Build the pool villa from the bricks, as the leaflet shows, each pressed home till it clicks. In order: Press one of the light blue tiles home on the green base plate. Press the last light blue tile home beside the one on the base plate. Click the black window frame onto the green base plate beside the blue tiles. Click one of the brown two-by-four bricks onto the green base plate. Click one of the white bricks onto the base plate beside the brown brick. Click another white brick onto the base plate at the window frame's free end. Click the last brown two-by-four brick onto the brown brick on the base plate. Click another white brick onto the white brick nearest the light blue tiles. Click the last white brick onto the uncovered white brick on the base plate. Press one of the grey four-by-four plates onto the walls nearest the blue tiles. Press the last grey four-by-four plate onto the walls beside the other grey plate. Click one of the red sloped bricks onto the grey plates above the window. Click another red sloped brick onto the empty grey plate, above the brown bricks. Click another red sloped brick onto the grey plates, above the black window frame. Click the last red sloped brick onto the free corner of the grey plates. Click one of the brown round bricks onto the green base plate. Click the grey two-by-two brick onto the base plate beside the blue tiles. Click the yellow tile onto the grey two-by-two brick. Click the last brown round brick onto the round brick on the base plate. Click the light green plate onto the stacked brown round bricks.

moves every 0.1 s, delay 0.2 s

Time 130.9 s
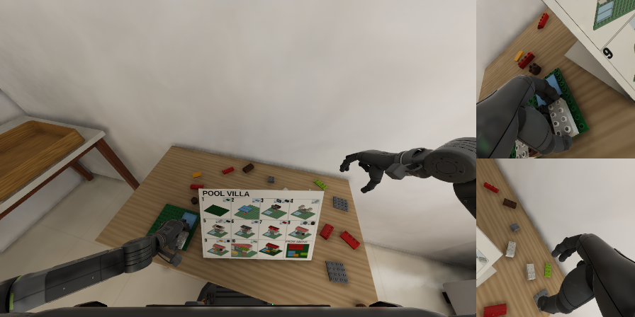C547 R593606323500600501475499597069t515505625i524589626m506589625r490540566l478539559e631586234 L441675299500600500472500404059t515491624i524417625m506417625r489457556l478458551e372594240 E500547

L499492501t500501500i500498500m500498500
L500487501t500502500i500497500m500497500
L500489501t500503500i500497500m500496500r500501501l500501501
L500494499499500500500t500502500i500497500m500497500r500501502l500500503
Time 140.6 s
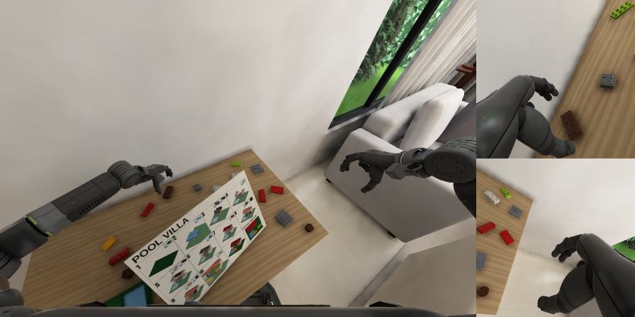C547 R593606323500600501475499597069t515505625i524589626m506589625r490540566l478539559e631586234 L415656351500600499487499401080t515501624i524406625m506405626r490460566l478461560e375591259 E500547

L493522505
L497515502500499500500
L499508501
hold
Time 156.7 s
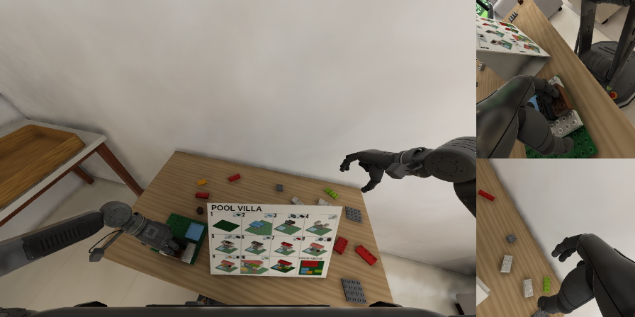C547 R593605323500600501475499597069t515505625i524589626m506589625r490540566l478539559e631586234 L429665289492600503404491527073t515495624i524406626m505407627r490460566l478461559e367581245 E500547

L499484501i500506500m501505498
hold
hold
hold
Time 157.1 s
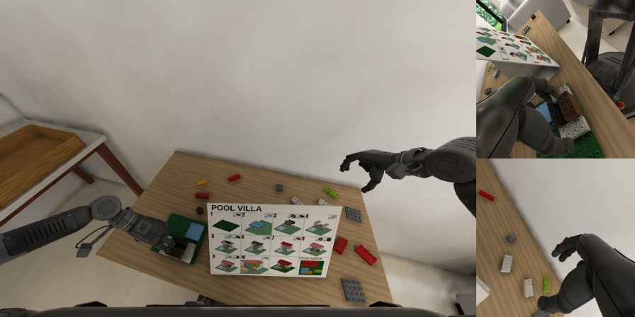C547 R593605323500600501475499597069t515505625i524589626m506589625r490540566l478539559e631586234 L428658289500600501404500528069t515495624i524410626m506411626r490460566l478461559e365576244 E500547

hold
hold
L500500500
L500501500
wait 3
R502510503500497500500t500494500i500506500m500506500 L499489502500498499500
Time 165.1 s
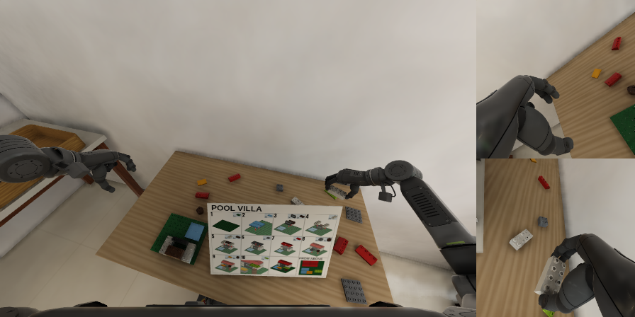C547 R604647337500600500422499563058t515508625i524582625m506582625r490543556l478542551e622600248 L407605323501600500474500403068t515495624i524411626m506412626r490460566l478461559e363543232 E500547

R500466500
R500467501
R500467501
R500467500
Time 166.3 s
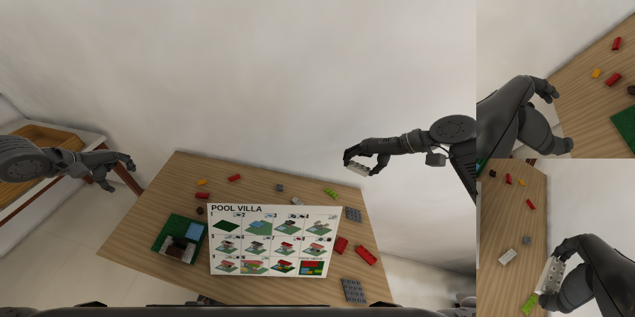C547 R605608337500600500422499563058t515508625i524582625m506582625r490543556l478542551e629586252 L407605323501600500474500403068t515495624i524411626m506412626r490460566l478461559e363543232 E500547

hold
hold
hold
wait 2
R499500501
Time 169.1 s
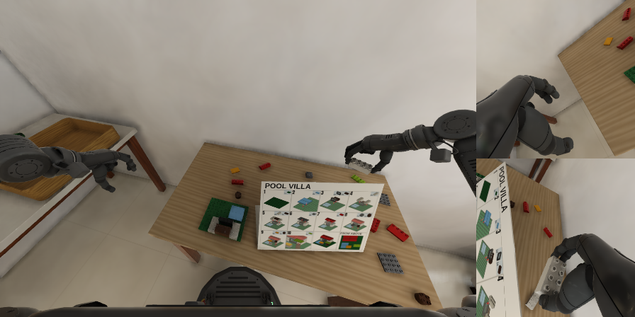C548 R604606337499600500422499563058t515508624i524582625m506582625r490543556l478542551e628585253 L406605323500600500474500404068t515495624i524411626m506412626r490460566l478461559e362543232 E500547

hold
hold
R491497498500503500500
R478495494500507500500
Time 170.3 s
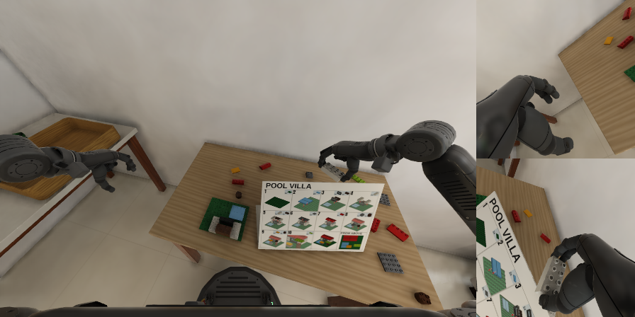C547 R574604329500600500446500584058t515508624i524582625m506582625r490543556l478542551e629587251 L407605323501600500474500403068t515495624i524411626m506412626r490460566l478461559e363543232 E500547

R448499487499516501500
R448499487500516500500
R448499486500517500500e458509553
R449499486500516500500e458495555
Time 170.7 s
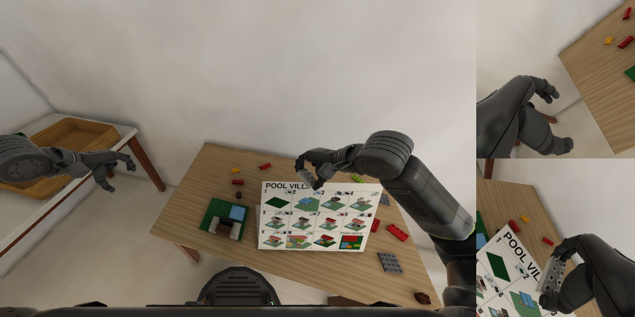C547 R552604322500600500467500594058t515508624i524582625m506582625r490543556l478542551e618597265 L407605323501600500474500403068t515495624i524411626m506412626r490460566l478461559e363543232 E500547

R453500487500515500500e461484552
R455502488499514501500e467464552
R457506488499513501500e469447550
R458511487499514500500t502522498e461441548
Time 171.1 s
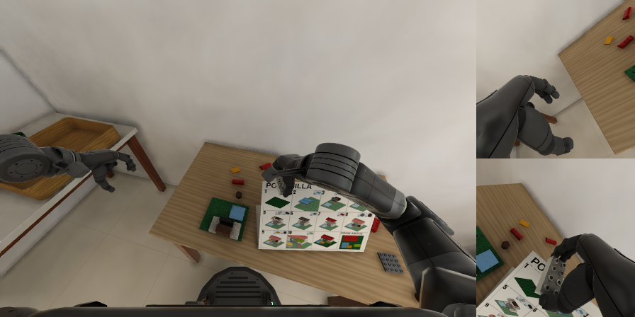C547 R531604317500600501490499599058t515508624i524582625m506582625r490543556l478542551e601596287 L407605323501600500474500403068t515495624i524411626m506412626r490460566l478461559e363543232 E500547

R459517487499514500500e453452540
R462523489500513500500e450470529
R467529490500511501500e453486518
R474533492500509501500e462498510
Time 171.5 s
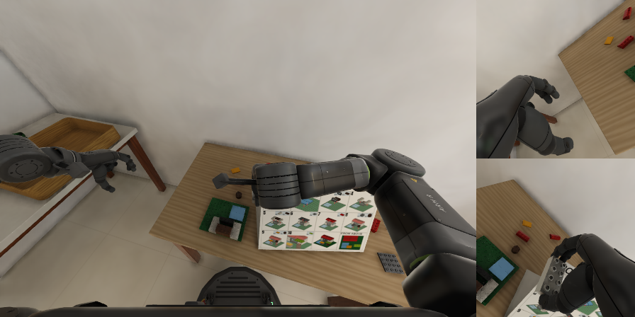C547 R512609312500600500509500600058t515508624i524582625m506582625r490543556l478542551e585575307 L407605323501600500474500403068t515495624i524411626m506412626r490460566l478461559e363543232 E500547

R482537493499507500500e471511503
R487539495499505500500e479520498
R491539496500503501500e487524495
R495539498e492522494
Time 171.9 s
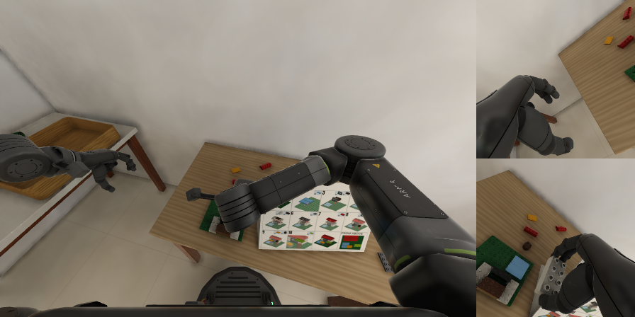C547 R501622308500600500523500597058t515508624i524582625m506582625r490543556l478542551e568573312 L407605323501600500474500403068t515495624i524411626m506412626r490460566l478461559e364543232 E500547

R498540499500501500500e496520494
R500540499e497520493
R500539499e498519493
R501539499e498518493
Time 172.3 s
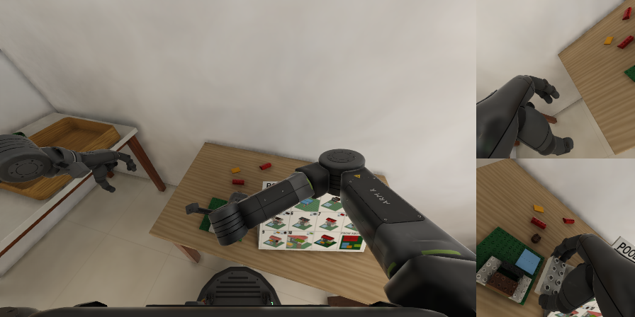C547 R498640307500600500526500597058t515508624i524582625m506582625r490543556l478542551e565583310 L407605323501600500474500404068t515495624i524411626m506412626r490460566l478461559e363543232 E500547

R501535499e498516493
R501531500e498514493
R501524500e498511495
R501519500e498508496
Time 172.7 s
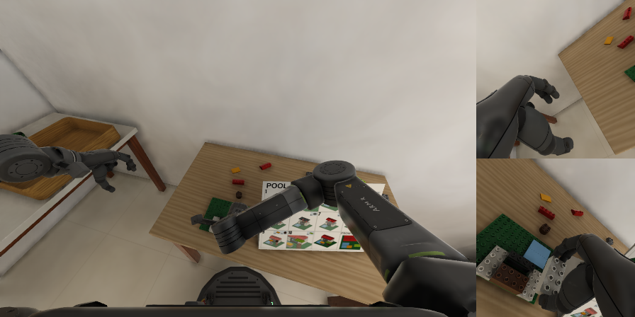C547 R498656307501600500526500596058t515508624i524582625m506582625r490543556l478542551e564590307 L407605323501600500474500403068t515495624i524411626m506412626r490460566l478461559e363543232 E500547

R501510500
R501503500
hold
hold
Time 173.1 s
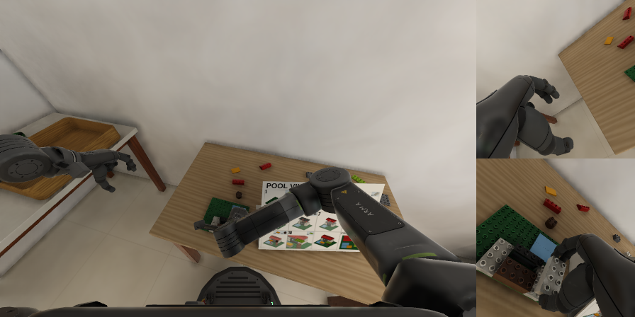C547 R498665307500600500526500596058t515508624i524582625m506582625r490543556l478542551e563594305 L407605323501600500474500403068t515495624i524411626m506412626r490460566l478461559e363543232 E500547

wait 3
R502499499
hold
R501499500
hold
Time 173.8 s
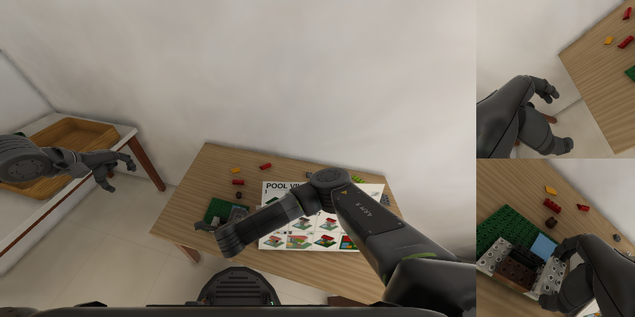C547 R498665307500600500526500596058t515508624i524582625m506582625r490543556l478542551e563594305 L407606323501600500474500403068t515495624i524411626m506412626r490460566l478461559e363543232 E500547

hold
R501504500
R502510501
R502514501t500522497m500489498
R501513501
R500511500
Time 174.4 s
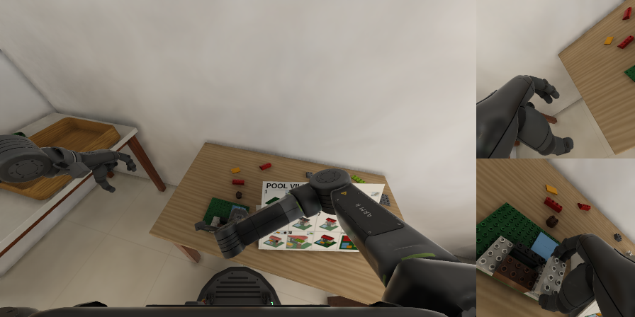C547 R498667307500600500526500596058t515508624i524582625m506582625r490543556l478542551e563595304 L407606323501600500474500403068t515495624i524411626m506412626r490460566l478461559e363543232 E500547

R500508500
R500505500
R500503500
hold
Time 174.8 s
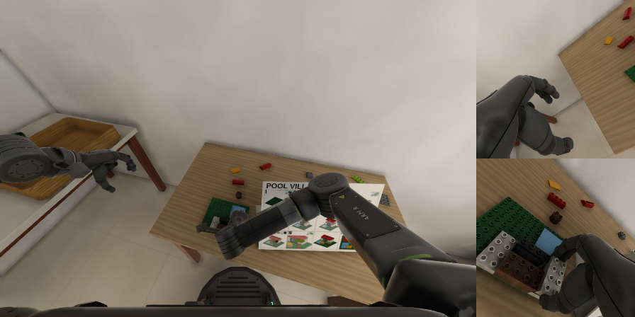C547 R498672307500600500526500596058t515508624i524582625m506582625r490543556l478542551e563597303 L407605323501600500474500403068t515495624i524411626m506412626r490460566l478461559e363543232 E500547

hold
Rt501517499i499492500m500492499
R500499500t500506500i500497500m500497500
R500498500t500499500i500501500m500501500
R500496500t500499500i500501500m500501500
R501491500t500498500i500502500m500502500e500494504
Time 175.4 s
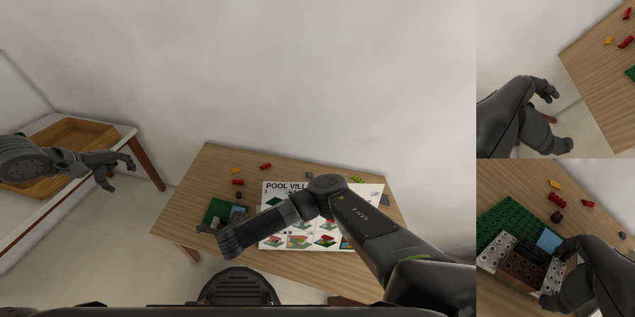C547 R498672308500600500527500596060t515508624i524582625m506582625r490543556l478542551e563598303 L407605323501600500474500403068t515495624i524411626m506412626r490460566l478461559e363543232 E500547

R501486500t500498500i500502500m500502500e500492505
R501486500t500496500i500505500m500505500r500499501l500499501e501493504
R501488498499500500500t500498500r500499502l500500503e501495503
R499490491496500501500t500501500r500498506l501498505e501498502
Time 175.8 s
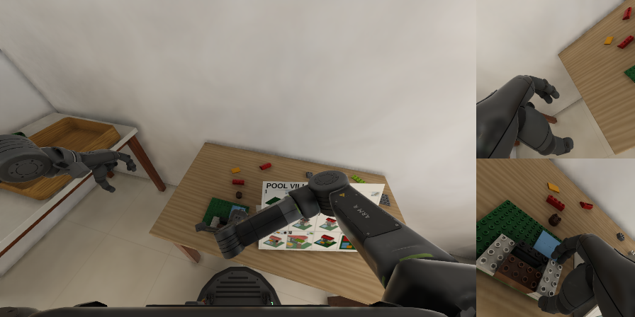C547 R497668308500600500526500596065t515505624i524585625m506585625r490543556l478542551e563596304 L407605323501600500474500403068t515495624i524411626m506412626r490460566l478461559e363543232 E500547

R497491483493500503500t500502500r500499504l500499503e501500500
R495492478491500503500r500499507l501497504
R496493478491500503500r500499505l501499503
R497500486r500499503
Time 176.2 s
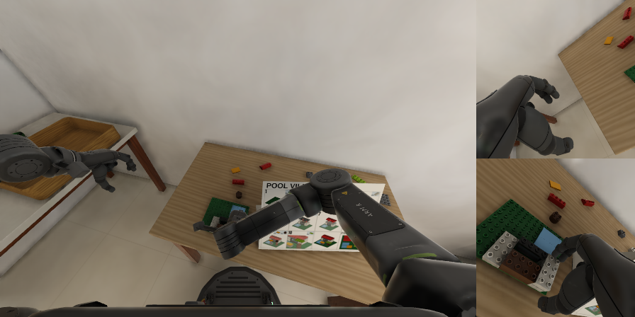C547 R496664302498600493526507596069t515505624i524588625m506588625r490541561l478540556e564595304 L407605323501600500474500404068t515495624i524411626m506412626r490460566l478461559e363543232 E500547

R500508495r500500502
R500511498499500500500r500500501l500500501
R501510499l500500501
R500509499m501500500
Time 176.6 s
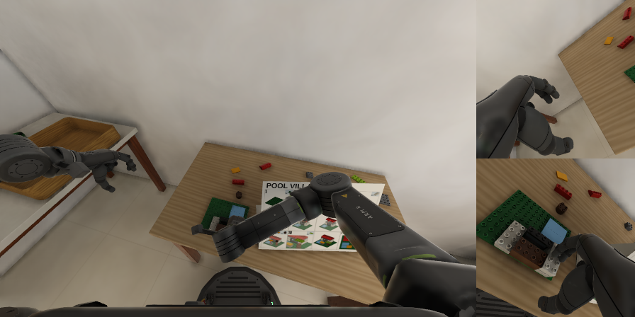C547 R495666297496599487526514596068t515505624i524588625m506588625r490540565l479539558e564597303 L407605323501600500474500403068t515495624i524411626m506412626r490460566l478461559e363543232 E500547

R501512498498500500500
R501514498497500501500m501502501
R501514498i500502500
R501515498496500501500
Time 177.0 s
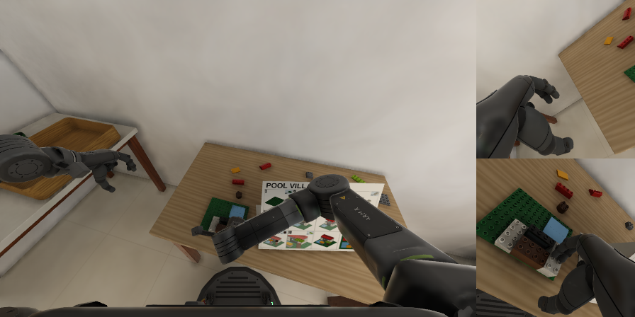C547 R495667298496599488527513596067t515505624i524587625m506587624r490540566l479539559e563598303 L407605323501600500474500404068t515495624i524411626m506412626r490460566l478461559e363543233 E500547

R501515497i500504500m502503502
R501515497m502504503
R501514497i501505500e501501499
R502508498495499501500m503504503
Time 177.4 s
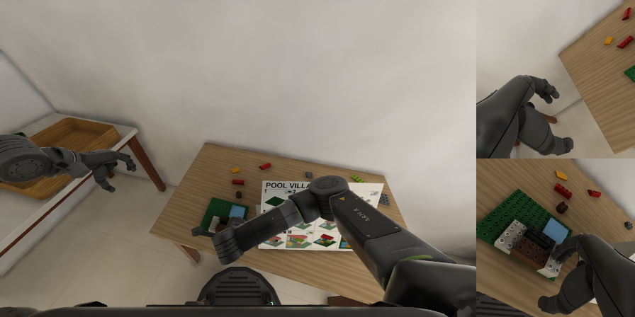C547 R494668299496599490527511596066t515505624i523586625m505587623r490540566l479539559e563599303 L407605323501600500474500403068t515495624i524411626m506412626r490460566l478461559e363544233 E500547

R502501499496499500500i501506500
R501491499499499500500m503505503
R501482500504499499500i500504500
R501475500508500498500i500500501m499500500
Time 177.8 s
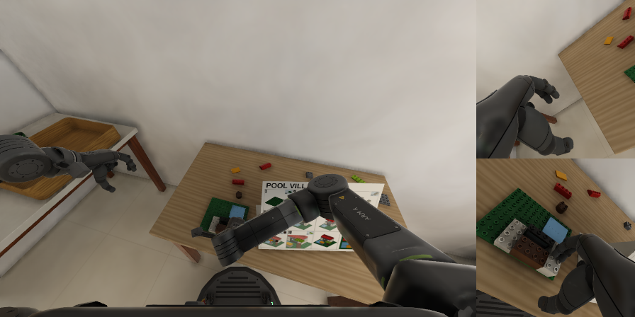C547 R495667297497599489527511596069t515505624i524589625m507589626r490540566l479539559e562598303 L407606323501600500474500403068t515495624i524411626m506412626r490460566l478461559e363544233 E500547

R501475499508500498500i499497500m498497498e488492505
R500483498505500499500e491493505
R501494499
hold
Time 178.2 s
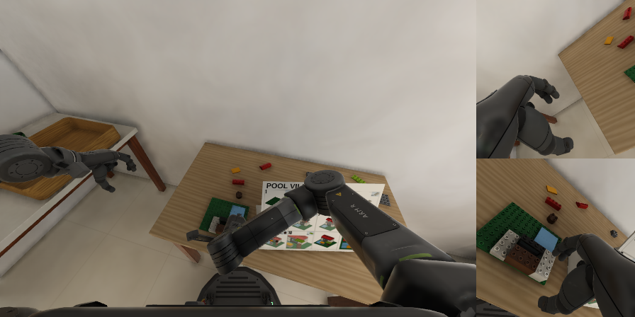C547 R495658297499600500527501596069t515505624i524590625m507589626r490540566l479539559e560596304 L407605323501600500474500403068t515495624i524411626m506412626r490460566l478461559e363543232 E500547

R501500501500500500500
R501498500
R501489500
R501478500
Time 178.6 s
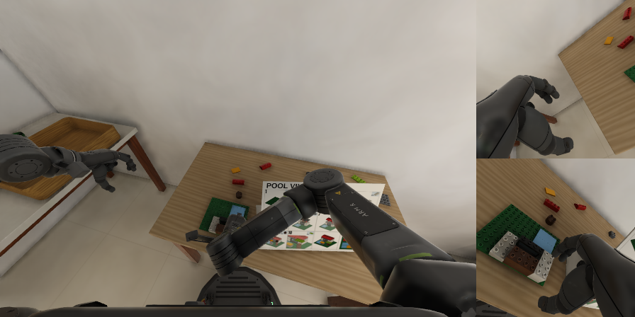C547 R495657297499600500527500596068t515505624i523589625m506589625r490540566l479539559e559595305 L407605323501600500474500403068t515495624i524411626m506412626r490460566l478461559e363543232 E500547

R500465500
R501456500e494475512
R501452500e489457518
R502452501e487445519
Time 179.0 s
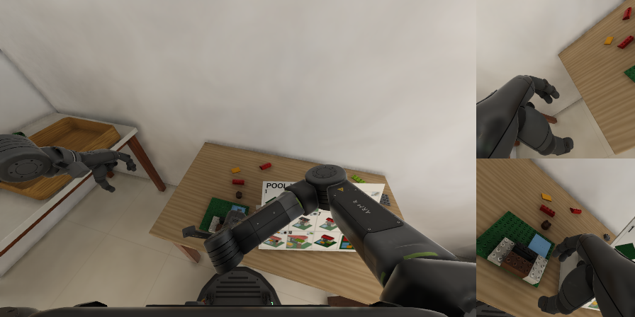C547 R495646297499600500527500596068t515505624i523589625m506589625r490540566l479539559e559592306 L407605323501600500474500404068t515495624i524411626m506412626r490460566l478461559e363543232 E500547

R504451502500499500500e492438517
R509452503500498500500e498431512
R516453507500497499500e512429507
R523455511499495499500e529441499
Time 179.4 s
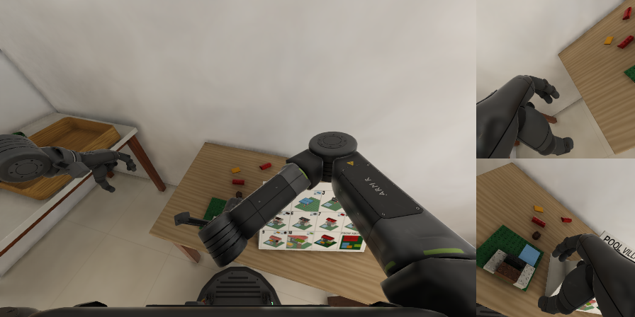C547 R496626298499600501526500597068t515505624i523589625m506589625r490540566l479539559e556571313 L407605323501600500474500403068t515495624i524411626m506412626r490460566l478461559e363543232 E500547

R532461515499493500500
R539469519500492500500
R546479523500490500500
R549486525500489500500
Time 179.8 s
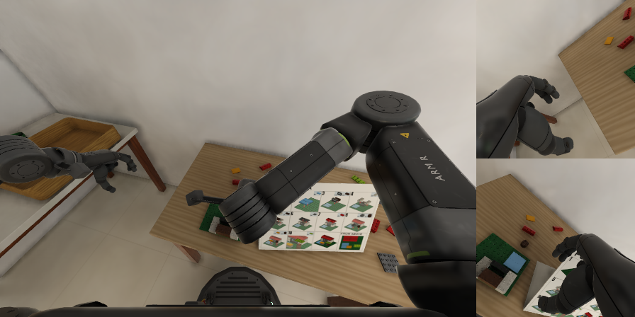C547 R507610303499600500518500598068t515505624i523589625m506589625r490540566l479539559e568547314 L407606323501600500474500403068t515495624i524411626m506412626r490460566l478461559e364544232 E500547

R551493526500489500500
R553497527500489500500e576501448
R553499526500488499500e567504443
R553499526501488499500e558510440
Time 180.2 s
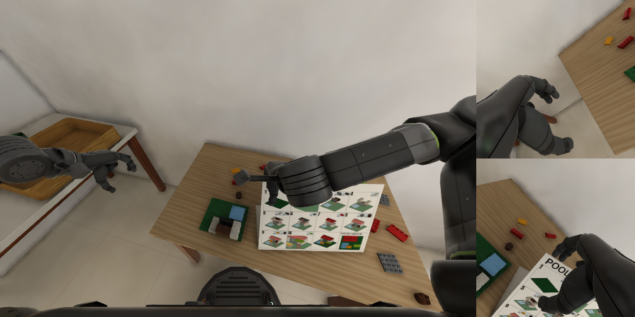C547 R526605313499600500503500600068t515505624i523589625m506589625r490540566l479539559e600543301 L407606323501600500474500404068t515495624i524411626m506412626r490460566l478461559e363543232 E500547

R553498527501488500500e548510439
R552500526500489500500
R545500522500490500500
R536501518501492500500
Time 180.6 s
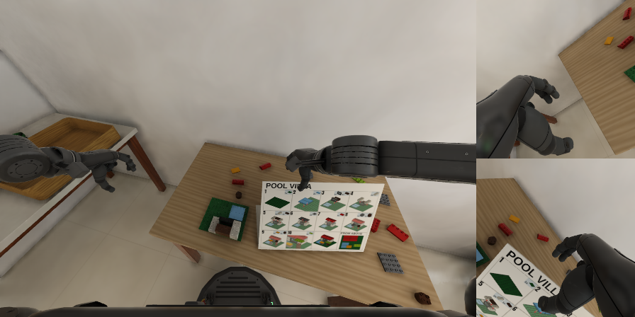C547 R548604325500600500485500599068t515505624i523589625m506589625r490540566l479539559e625545276 L407605323501600500474500403068t515495624i524411626m506412626r490460566l478461559e363543232 E500547

R526503513501494499500
R519504508500496499500
R520502501
R527500493
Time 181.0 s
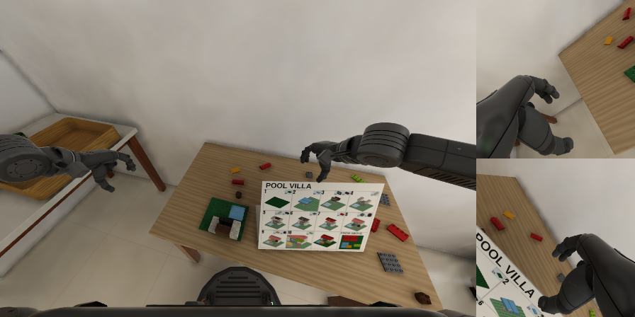C547 R562604331500600500475500597068t515505624i523589625m506589625r490540566l479539559e632549262 L407605323501600500474500403068t515495624i524411626m506412626r490460566l478461559e363543232 E500547

R540499487
R549500483
R549500484
R542499487
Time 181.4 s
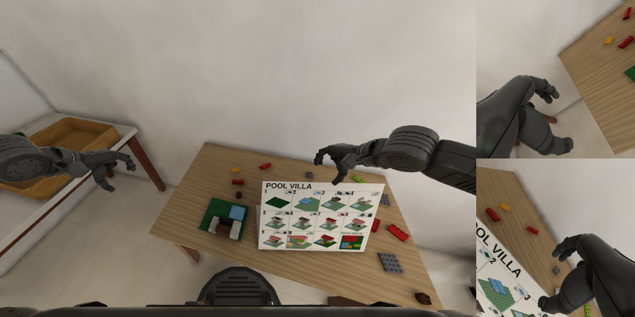C547 R575605328500600500474500597068t515505624i523589625m506589625r490540566l479539559e636552250 L407605323501600500474500404068t515495624i524411626m506412626r490460566l478461559e363543232 E500547

R530499491
R521500494
R511500497
hold
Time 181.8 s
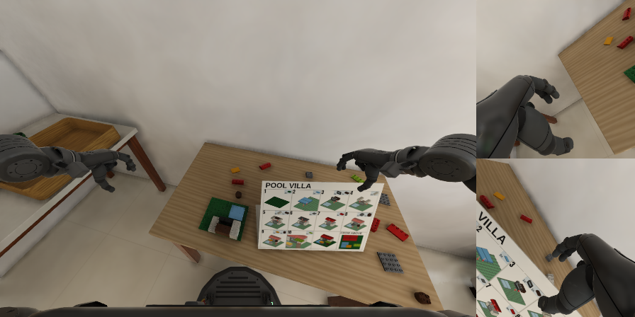C547 R591605323500600501474500597068t515505624i523589625m506589625r490540566l479539559e637556233 L407605323501600500474500403068t515495624i524411626m506412626r490460566l478461559e362543232 E500547

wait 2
R500500501
hold
B501499496
B502498489
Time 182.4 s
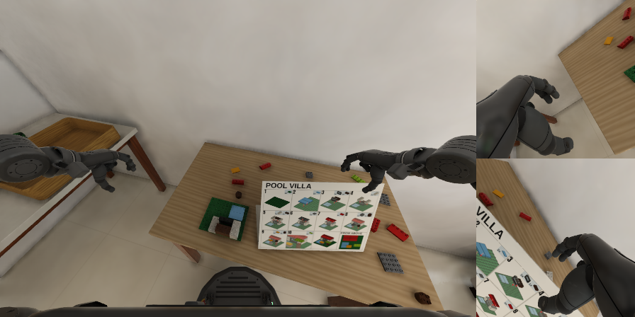C547 R593605322500600500474500597068t515505624i523589625m506589625r490540566l479539559e637557230 L407605323501600500474500403068t515495624i524411626m506412626r490460566l478461559e363543232 E500547

B504496480
B506494472
B508492465
B510491458
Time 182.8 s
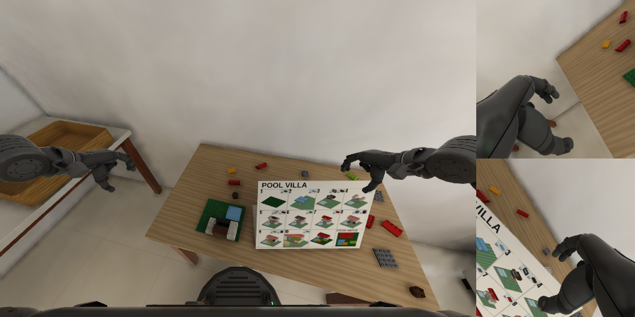C547 R593605322501600500474500597068t515505624i523589625m506589625r490540566l479539559e637557232 L407605323501600500474500404068t515495624i524411626m506412626r490460566l478461559e363543231 E500547

B511489451
B512487444
B513486438
B515485433
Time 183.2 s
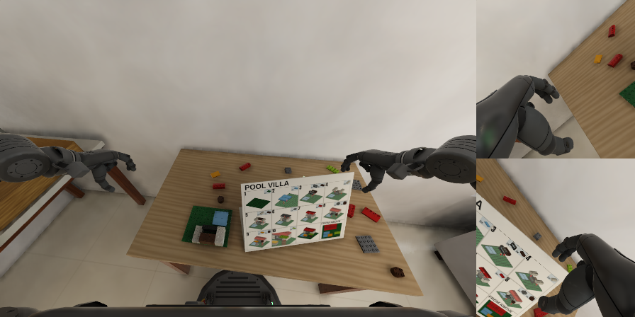C547 R593605322500600500474500597068t515505624i523589625m506589625r490540566l479539559e637557233 L407605323501600500474500403068t515495624i524411626m506412626r490460566l478461559e362543229 E500547

B515484429
B516483424
B517482420
B517482418
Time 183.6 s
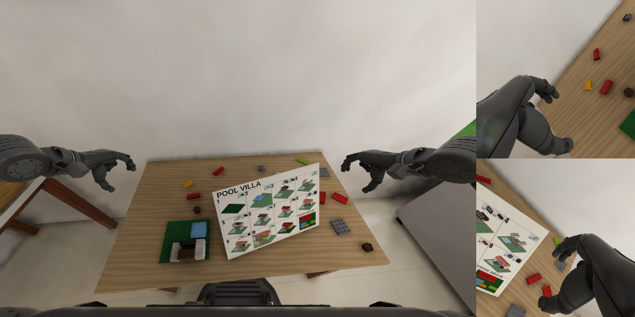C547 R593605322500600500474500597068t515505624i523589625m506589625r490540566l479539559e637557233 L407605323501600500474500404068t515495624i524411626m506412626r490460566l478461559e362543227 E500547

B518481416
B518481416
B518480415
B517481416
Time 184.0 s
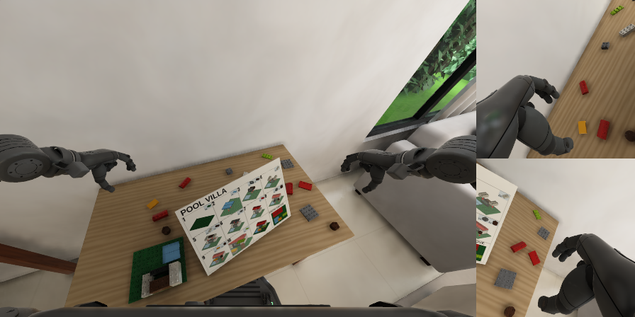C547 R593605322500600500474500597068t515505624i523589625m506589625r490540566l479539559e637557234 L407605323501600500474500404068t515495624i524411626m506412626r490460566l478461559e362543227 E500547

B518481415
B517482418
B517482421
B516483425
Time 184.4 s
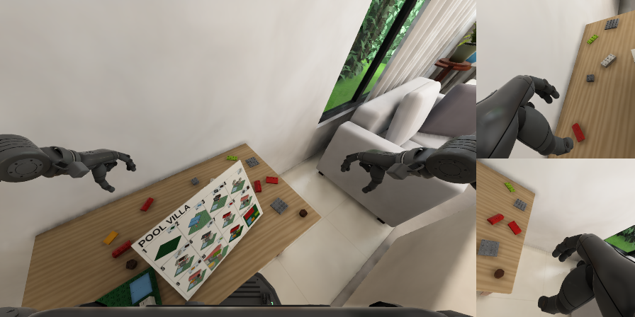C547 R593605322500600500474500597068t515505624i523589625m506589625r490540566l479539559e636557233 L407605323501600500474500404068t515495624i524411626m506412626r490460566l478461559e362543227 E500547

B515484429
B514485436
B513486440
B512488446
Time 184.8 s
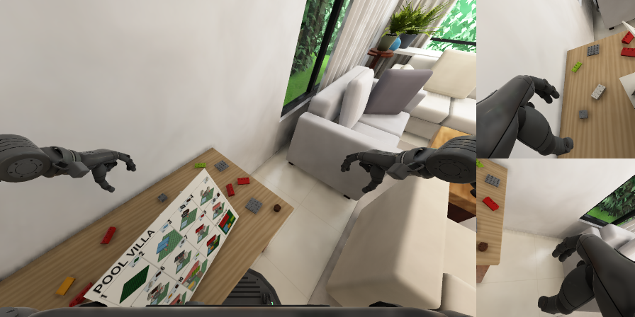C548 R593605322500600500474500597068t515505624i523589625m506589625r490540566l479539559e636557232 L407605323501600500474500404068t515495624i524411626m506412626r490460566l478461559e362543228 E500547

B510490453
B509492460
B507493467
B505495475
